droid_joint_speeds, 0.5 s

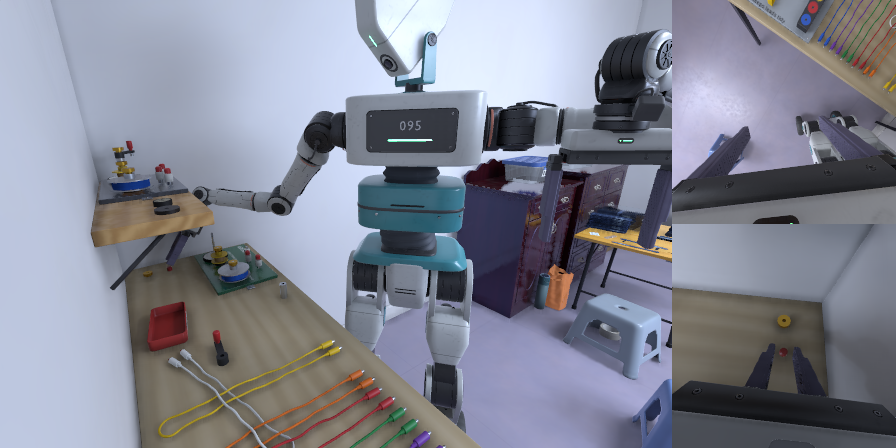R joints -23 34 87 63 48 -70 136, 78 -831 41, 40 -39 -83, -69 -72 0, 33. L joints 99 72 -79 123 -76 105 -127, 349 311 318, 0 0 -100, 0 -100 0, 128. Torso joints 389. Base. Camera 935 51 515, -91 -27 -32, -28 96 -3

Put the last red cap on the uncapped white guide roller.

[0.06, 0.07, -0.04, -0.19, -0.01, 0.10, -0.08, 0.74, 0.00, 0.00, 0.00, 0.00, 0.00, 0.00, 0.00, 0.00, 0.000, 0.000, 0.000, 0.000]
